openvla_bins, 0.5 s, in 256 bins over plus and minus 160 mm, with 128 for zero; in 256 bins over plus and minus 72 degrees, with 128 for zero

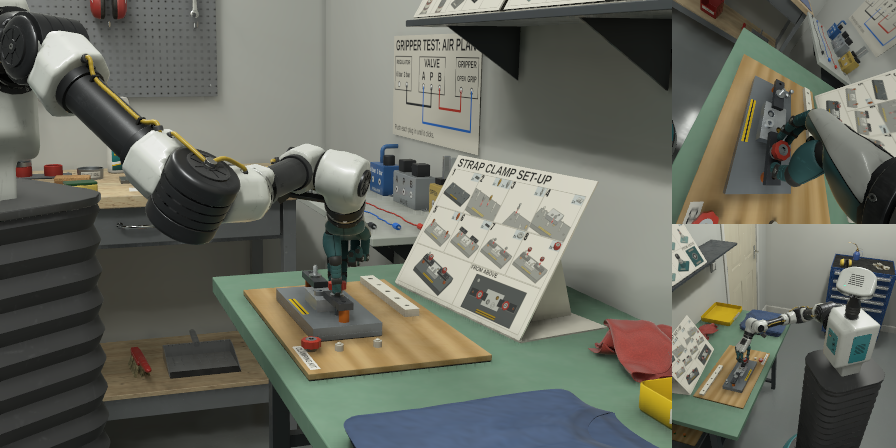R 2 101 1505, 0 98 18, 4 -18 98, 36, tips 15 21 124, 24 72 125, 6 73 126, -10 40 66, -22 39 59. Base. Camera 481, 0 -98 -19

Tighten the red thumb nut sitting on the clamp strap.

128 128 129 129 54 115 69 127 133 128 128 124 128 128 123 128 128 128 128 128 128 128 128 128 128
